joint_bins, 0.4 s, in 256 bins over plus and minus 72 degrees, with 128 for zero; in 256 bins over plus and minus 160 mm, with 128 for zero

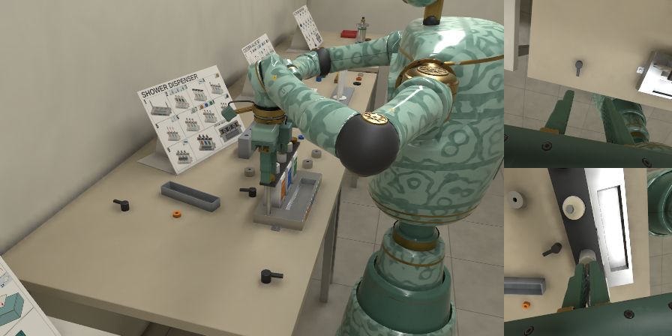R joints 79 15 -83 103 -144 118 137, 401 -6 175, 1 1 -100, -100 1 -1, 7. L joints 99 78 -85 128 136 -118 -89, 350 338 270, 0 0 -100, 1 -100 0, 39. Torso joints 378. Base. Camera 124 1206 730, 26 -86 -45, -96 -29 0

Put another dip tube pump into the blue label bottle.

128 128 128 128 128 128 129 57 128 128 128 128 128 128 128 91 128 128 128 128
